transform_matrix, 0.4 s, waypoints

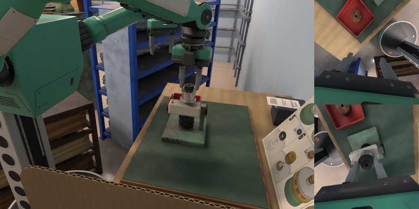R 606 49 193, 0 1 -100, 100 -10 0, 39. L 449 271 234, -1 0 -100, -79 -61 1, 72. Camera 699 -624 476, -25 85 -47, 96 29 1
right matrix: 0.100 0.995 0.002 0.606 0.995 -0.100 0.010 0.049 0.011 0.001 -1.000 0.193; gripper: 0.039
left matrix: 0.610 -0.793 -0.007 0.449 -0.793 -0.610 0.000 0.271 -0.004 0.006 -1.000 0.234; gripper: 0.072

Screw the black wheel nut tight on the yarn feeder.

right matrix: -0.465 0.885 -0.004 0.606 0.885 0.465 0.008 0.048 0.009 0.000 -1.000 0.193
left matrix: 0.597 -0.802 -0.007 0.449 -0.802 -0.597 0.004 0.271 -0.007 0.003 -1.000 0.234
